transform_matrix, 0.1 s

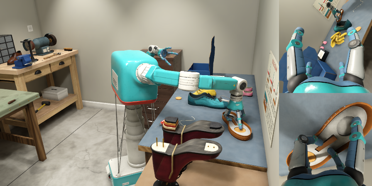R 421 -576 24, -2 0 -100, 96 -26 -2, 19, tips 0 -17 111, 82 0 119, 0 16 111, -87 0 116. L 374 173 245, 33 -93 -16, -94 -31 -11, 126, tips 0 73 123, 73 0 123, 0 -73 123, -73 0 123. Base. Camera -372 -1543 668, 25 90 -36, 96 -29 -6
right matrix: 0.263 0.965 -0.016 0.421 0.965 -0.263 0.004 -0.576 -0.001 -0.016 -1.000 0.024; gripper: 0.019; thumb: 0.000 -0.017 0.111; index: 0.082 0.000 0.119; middle: 0.000 0.016 0.111; ring: -0.087 0.000 0.116
left matrix: -0.055 -0.943 0.327 0.374 -0.185 -0.312 -0.932 0.173 0.981 -0.112 -0.158 0.245; gripper: 0.126; thumb: 0.000 0.073 0.123; index: 0.073 0.000 0.123; middle: 0.000 -0.073 0.123; ring: -0.073 0.000 0.123
base: 0.000 0.000 0.000

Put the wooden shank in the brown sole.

right matrix: 0.264 0.964 -0.016 0.418 0.964 -0.264 0.003 -0.591 -0.001 -0.016 -1.000 0.028; thumb: 0.000 -0.016 0.111; index: 0.084 0.000 0.118; ring: -0.089 0.000 0.115
left matrix: -0.054 -0.943 0.327 0.374 -0.186 -0.312 -0.932 0.173 0.981 -0.111 -0.158 0.245
